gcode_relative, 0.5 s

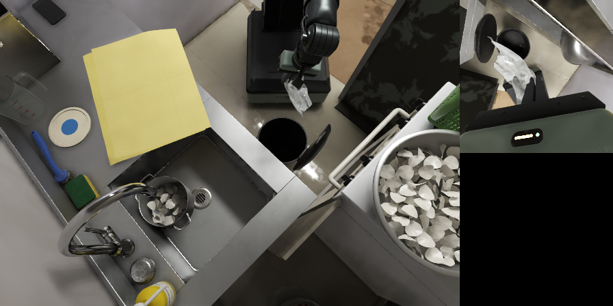R 605 -97 841, -21 -20 -96, -5 -98 21, 2. Camera 1112 -203 1643, -30 -8 -95, -3 100 -8

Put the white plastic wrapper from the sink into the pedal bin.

G91 G1 X0.4 Y-0.3 Z-49.7 A0.0 B0.0 C0.0 S0.7
